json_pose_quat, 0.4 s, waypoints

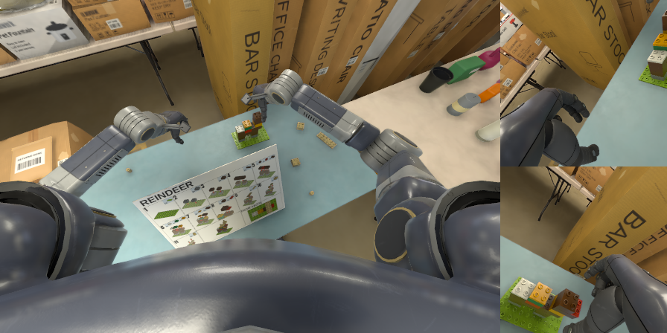R 583 -35 955, 3 4 -100, 95 32 4, 56, tips 15 -2 124, 15 94 126, 6 44 74, -10 40 66, -22 39 60. L 474 251 944, 0 -1 -100, -100 7 0, 44, tips 15 -17 124, 23 -76 126, 6 -76 125, -10 -41 66, -22 -39 60. Base. Head 0 66. Camera 94 1 1507, 40 0 -91, 0 -100 0
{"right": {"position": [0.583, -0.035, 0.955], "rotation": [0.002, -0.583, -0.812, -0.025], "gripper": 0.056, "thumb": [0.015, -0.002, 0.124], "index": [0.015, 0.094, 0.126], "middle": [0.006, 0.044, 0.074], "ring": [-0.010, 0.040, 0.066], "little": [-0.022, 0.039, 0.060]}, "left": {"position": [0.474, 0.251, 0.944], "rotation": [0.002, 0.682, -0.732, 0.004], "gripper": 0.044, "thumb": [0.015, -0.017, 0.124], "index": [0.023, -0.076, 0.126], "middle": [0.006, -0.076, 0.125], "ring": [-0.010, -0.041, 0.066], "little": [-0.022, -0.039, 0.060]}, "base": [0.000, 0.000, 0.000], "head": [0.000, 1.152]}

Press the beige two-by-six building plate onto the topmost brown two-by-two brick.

{"right": {"position": [0.575, -0.111, 0.960], "rotation": [-0.001, -0.679, -0.734, -0.020], "gripper": 0.031, "thumb": [0.016, 0.016, 0.107], "index": [0.016, 0.078, 0.108], "middle": [0.006, 0.043, 0.074]}, "left": {"index": [0.024, -0.076, 0.125], "little": [-0.021, -0.039, 0.060]}}
